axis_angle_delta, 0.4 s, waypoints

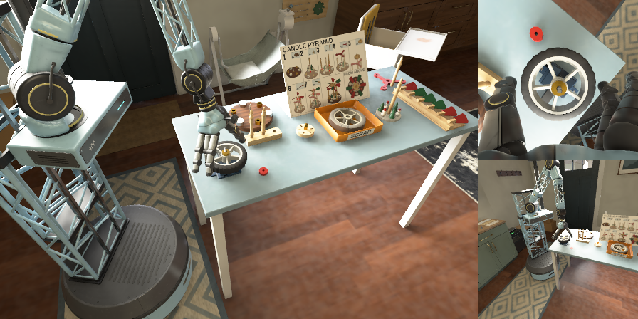R 532 112 88, 29 -16 -94, -48 -88 0, 152, tips 0 -93 176, 30 121 159, 0 90 178, -30 125 157. Base. Camera 696 -636 803, -11 70 -70, 99 13 -3

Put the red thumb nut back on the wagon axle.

position: 0.1 0.0 2.4; rotation: -0.22 0.22 0.95 21.2; thumb: 0.0 0.1 0.0; index: 0.0 0.3 -0.2; middle: 0.0 0.0 0.0
base: 0.0 0.0 0.0
